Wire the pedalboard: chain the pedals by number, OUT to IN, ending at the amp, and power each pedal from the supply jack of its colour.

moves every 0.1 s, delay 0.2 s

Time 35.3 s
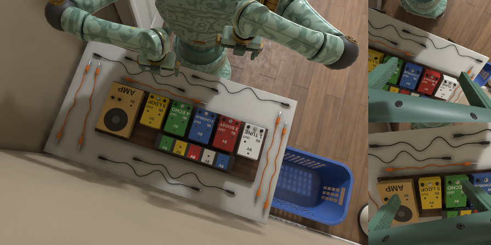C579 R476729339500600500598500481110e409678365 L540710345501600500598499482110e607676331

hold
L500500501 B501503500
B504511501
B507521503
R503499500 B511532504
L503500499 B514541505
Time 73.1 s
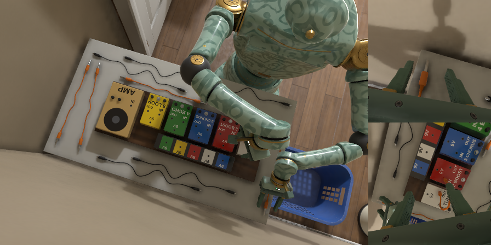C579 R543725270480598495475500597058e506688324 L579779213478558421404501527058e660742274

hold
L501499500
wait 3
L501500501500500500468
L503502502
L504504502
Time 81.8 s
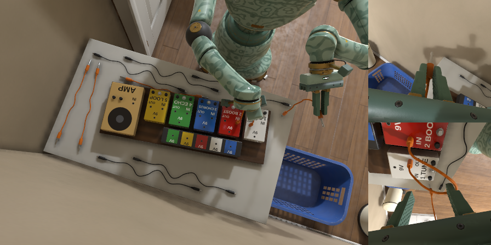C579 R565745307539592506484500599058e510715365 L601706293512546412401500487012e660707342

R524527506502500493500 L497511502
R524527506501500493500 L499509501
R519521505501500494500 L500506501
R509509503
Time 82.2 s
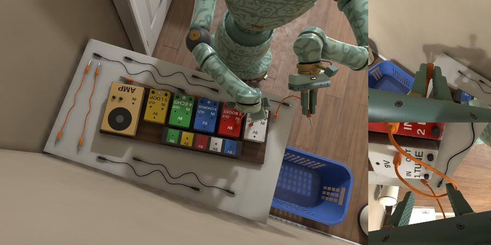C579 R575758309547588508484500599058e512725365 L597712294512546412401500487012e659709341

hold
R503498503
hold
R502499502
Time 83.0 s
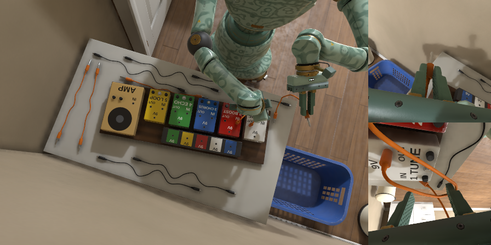C579 R578762310551586508483500599057e512728365 L597713294512546412401500487012e659710341

hold
R499496502500501501500 L500496502
R496493501 L500493502
R494492501500500501500 L501492502
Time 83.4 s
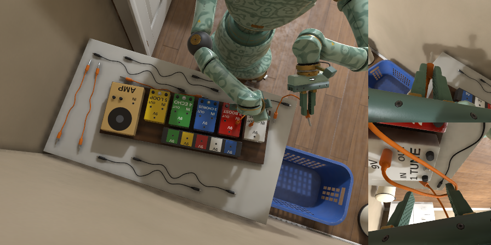C579 R578762310551586508483500599057e512727365 L598713294512546412401500487012e659709341

R493492500500500502500 L501493501
R492492499 L500493501
R492493499499500502500 L500493501e500492501
R493494500499500502500 L500495501e503490502
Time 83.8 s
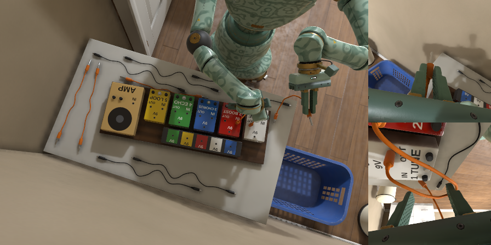C579 R575759309548587508483500599058e511725365 L598710294512546412401500487012e659707342

R495494500 L500499501e503492502
R497496500 L500507501
L500514500
R499500500 L500511500
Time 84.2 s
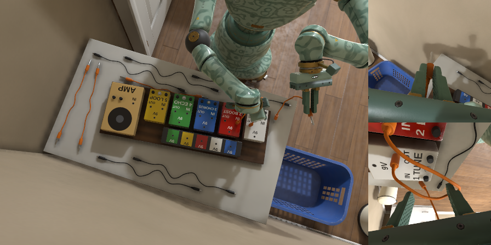C579 R572757309547588508484500599058e510723365 L598709294512546412401500487012e660705342

L500503501
hold
hold
hold
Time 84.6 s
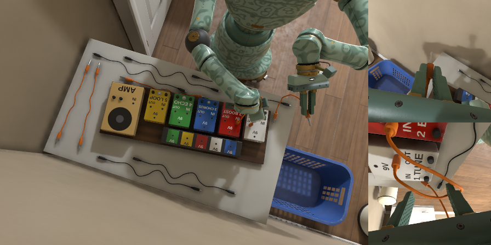C579 R572757309547588508484500599058e510723365 L598713294512546412401500487012e660706342

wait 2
L499499500
hold
L500500501
hold
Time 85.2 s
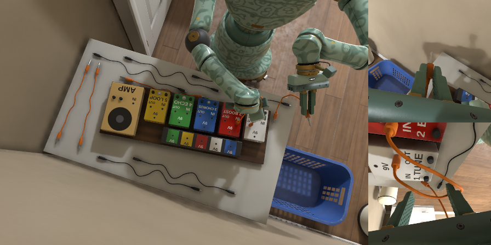C579 R572757309547588508484500599058e510723365 L597713294512546412401500487012e660706342

hold
R518513498497500493500 L500496501
R536527495495500486500 L500494501
R543532494494500483500 L500493500
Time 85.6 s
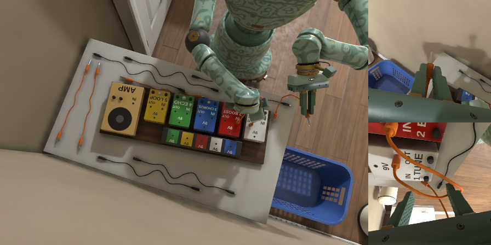C579 R575759308550586506484503599058e511726365 L597712294512546412401500487012e660706342

R540529494494500483500 L500493500
R529517499496500488500 L501495502
hold
R518504507
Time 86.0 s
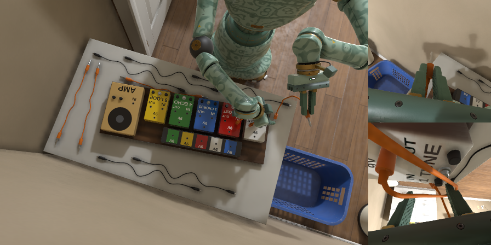C579 R585770304566575500484514598056e515739367 L596710294512546412401501487012e659705342

hold
hold
hold
L504498502
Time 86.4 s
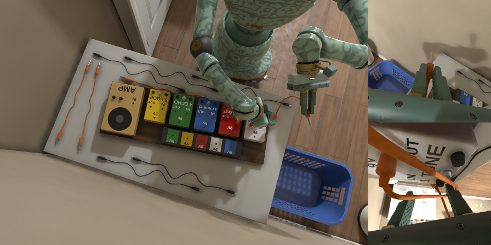C579 R586770304566575501483514598056e516739367 L596710294512546412401501487012e660705342

L506498502
L507498503
hold
hold
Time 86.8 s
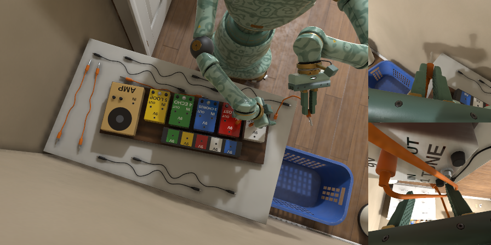C579 R586770304566575501483514597056e516738367 L598710294512546412401501487012e661705342

R518504507
R517503506500502499500 L504497502
R515502506500503501500 L504496502
R513500506500503502500 L503495502
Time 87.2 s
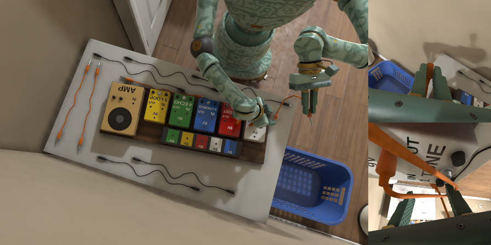C579 R586770304565576501482514597056e516738367 L598710294512546412401501487012e661705342

R512499506500503502500 L502495502
R511498506500503502500 L502495502
R510497505500503502500 L503495502
R509497505499503502500 L503495502
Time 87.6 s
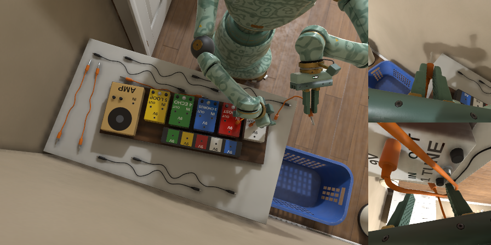C579 R585769304560580500483514598056e516736366 L598708294512546412401501487012e661704342

R508498505499503502500 L502495502
R506498504500502502500 L501496502
R505497504500502503500 L502496501
R504496503500502503500 L502495501
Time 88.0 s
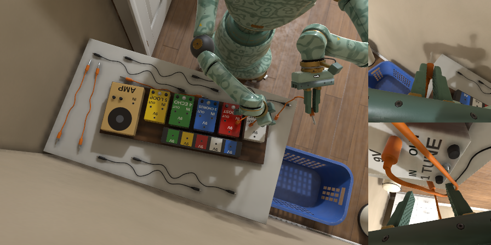C579 R584768304556583498483514598057e516734366 L598707294512546412401500487012e660703343

R503496503500502503500 L501495502
R502497503500502503500 L501496502
R502497502499502503500 L501498501
R502497502 L501505501
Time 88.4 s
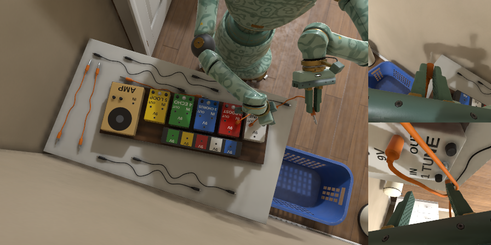C579 R584767304550586496484514598057e516732365 L599705294512546412401500487012e660702343

R502498502500501501500 L500512501
L500517501
L501518501
L501510501
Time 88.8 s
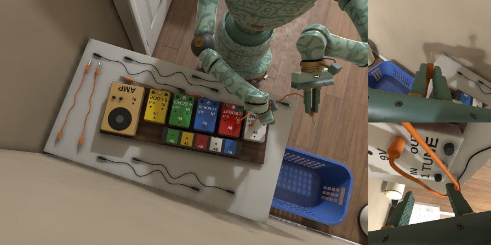C579 R583766304548588495484514598057e516731365 L598710294512546412401500487012e661704342

L501503501
hold
hold
hold
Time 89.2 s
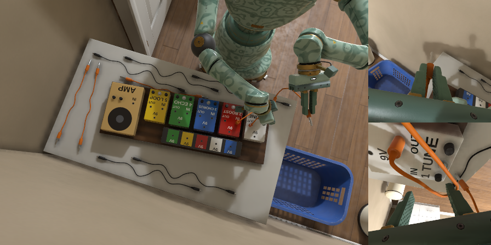C579 R583766304548588495484514598057e516731365 L599713294512546412401500487012e661706342

hold
L499499501
L498499500
L497499500
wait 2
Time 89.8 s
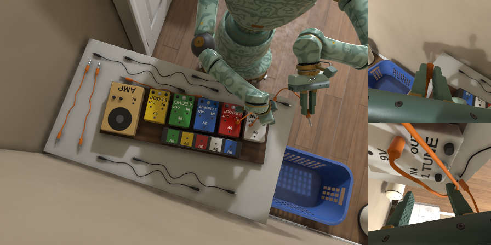C579 R583766304548588495484514598057e516731365 L598713294512546412401500487012e660706342

hold
R506504520501499494500e481511505
R508509539502499489500
R511511549503498486500
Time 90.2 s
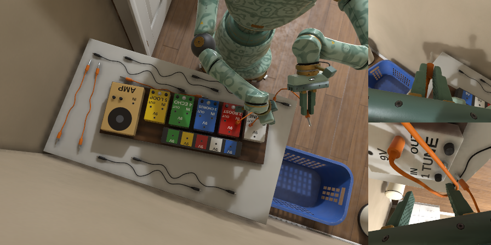C579 R583767307550587495484514598056e512732366 L598713294512546412401500487012e660706342

R519511551503498486500
R511507532502500492500
hold
hold
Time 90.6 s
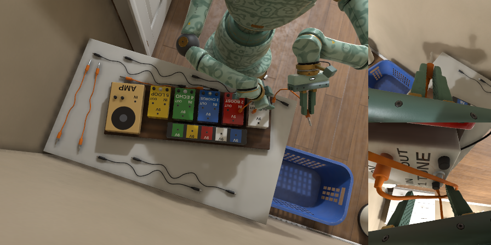C579 R585771322562578498484516597055e500743372 L597713294512546412401500487012e660706342

hold
hold
hold
hold
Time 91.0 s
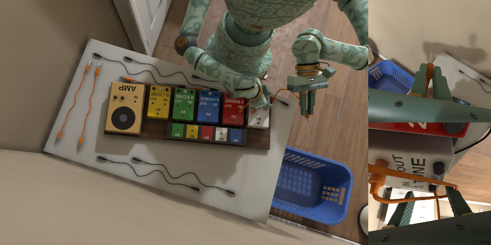C579 R585771322563578499483515597056e500743372 L597713294512546412401500487012e660706342

L503498503
hold
hold
hold
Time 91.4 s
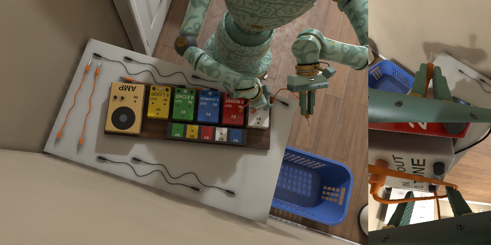C579 R585771322563578499483515597056e500743372 L597713294512546412401500487012e660706342

R508500508501501500500 L502497502
R506498507501502502500 L502495503
R504497506500502503500 L502494503
R503497506500502503500 L502494502
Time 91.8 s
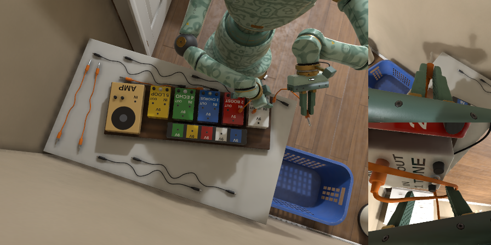C579 R584770322561580499483514598056e500741372 L598712294512546412401500487012e660706342

R502496505500502503500 L501494501
R501496504500502504500 L501494502
R499496504500502504500 L501494502
R498496503500502504500 L501494502
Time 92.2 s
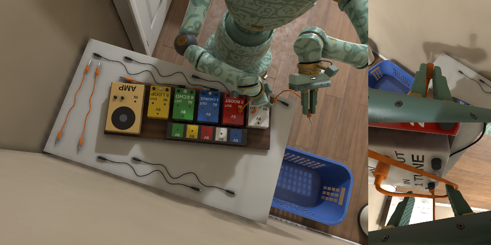C579 R583769323555583497483514598057e500738371 L598710294512546412401500487012e660704342

R498495502500501504500 L500494501
R498495501499501504500 L500496501
R498497501 L500503501
R498498501500501501500 L500511501
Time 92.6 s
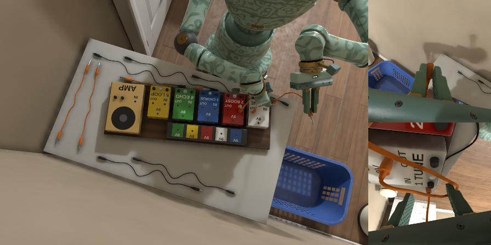C579 R581767323550587496484514598058e500734370 L598708294512546412401500487012e660703342

L501517500
L501518500
L500512501
hold
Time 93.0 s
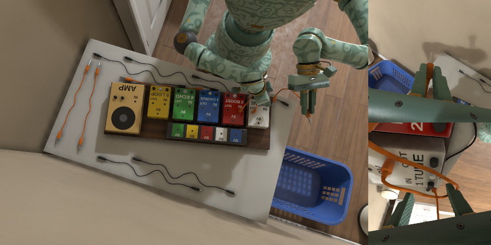C579 R581766323549587495485514598058e499734370 L598715294512546412401500487012e661707342

hold
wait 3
L499499500
L499500499
hold
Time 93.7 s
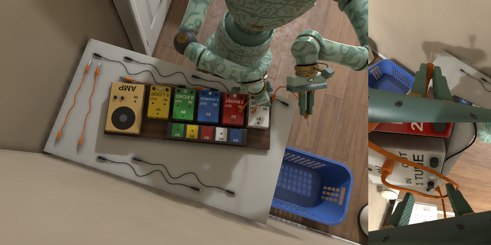C579 R581766323549587495485514598058e499734370 L598716294512546412401500487012e661707342

hold
L500499501
hold
R507501503 L500499501
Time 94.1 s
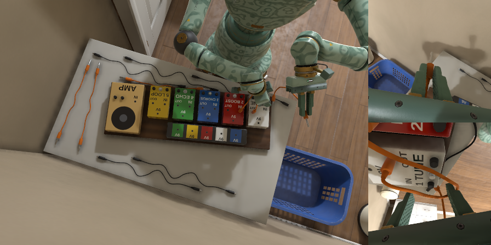C579 R581766323549587495485514598058e499734370 L597716294512546412401500487012e661708342

R519506508500499498500
R528509513501498495500
R534509517502499494500
R534508520502499495500
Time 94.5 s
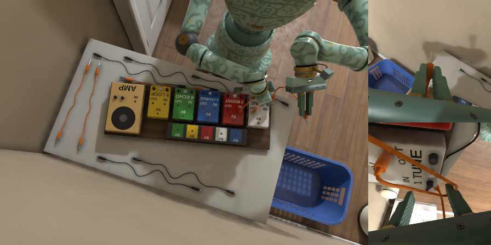C579 R585769323550586495484515597055e502736370 L597716293512546412401501487012e660708341

R522504514501501497500
hold
hold
hold
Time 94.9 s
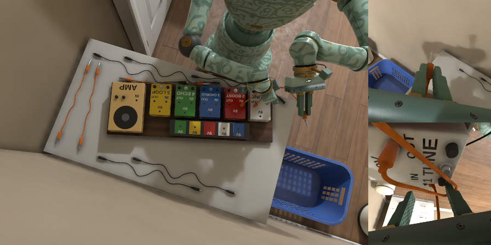C579 R590770326553585497482515597056e504738369 L596716294512546412401501487012e660708341

hold
hold
L505498503
L506497504
hold
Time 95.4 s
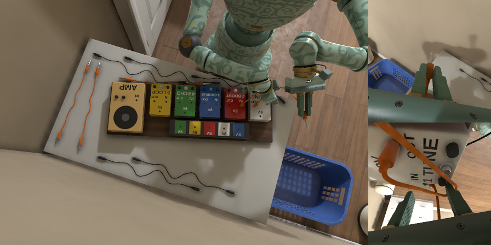C579 R590770326552585497481515597055e505738369 L597716294512546412401501487012e661708342

L504498503
hold
hold
R507495507503503499500 L505491501
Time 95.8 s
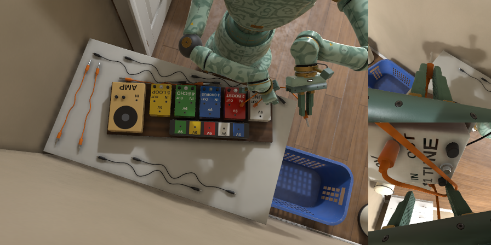C579 R590770326552585497481515597055e505738369 L598716294512546412401501487012e661707342

R498488504504503502500 L507484499
R492483501504504504500 L508482498
R487482497504504505500 L507483497
R483481494503503506500 L507485495
